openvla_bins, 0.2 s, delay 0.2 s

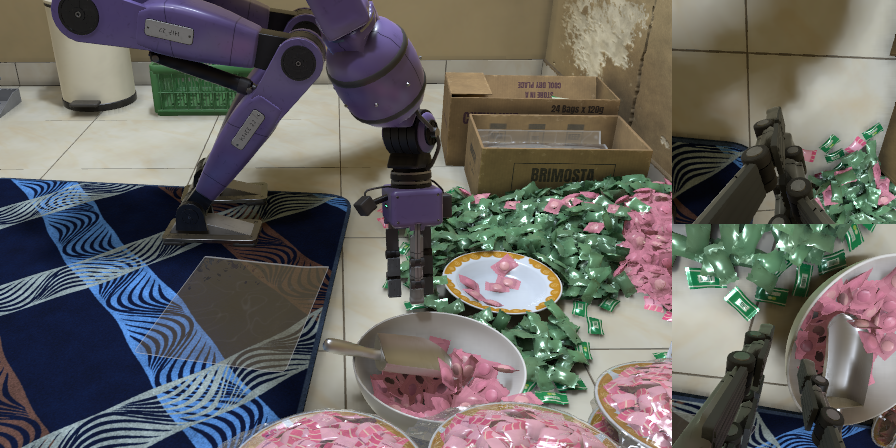R 125 101 1106, 4 98 19, 11 19 -98, 32. L 62 -310 1719, 9 87 48, 96 -20 18, 0. Camera 745, 0 -88 -47

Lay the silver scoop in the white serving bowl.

129 139 130 128 128 128 63 128 128 128 128 128 128 0
